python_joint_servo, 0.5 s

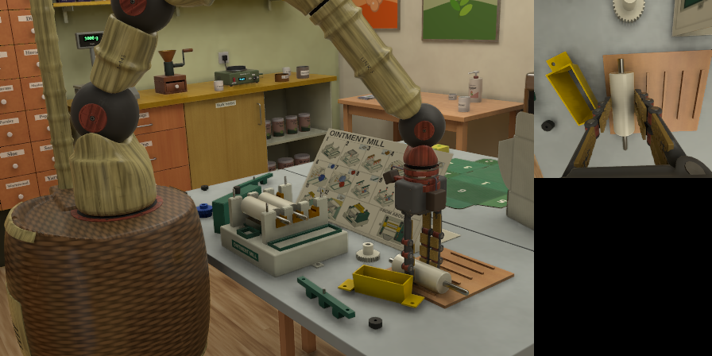R joints 36 26 37 81 0 36 49, 517 -353 756, 0 0 -100, 100 9 0, 42. Torso joints 147. Base. Camera -219 -1152 1254, 44 85 -28, 88 -47 -6
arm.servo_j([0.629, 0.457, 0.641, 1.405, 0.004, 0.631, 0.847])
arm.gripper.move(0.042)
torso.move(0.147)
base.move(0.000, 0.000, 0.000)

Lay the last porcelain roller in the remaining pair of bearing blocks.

arm.servo_j([0.627, 0.453, 0.642, 1.408, 0.003, 0.631, 0.850])
arm.gripper.move(0.031)
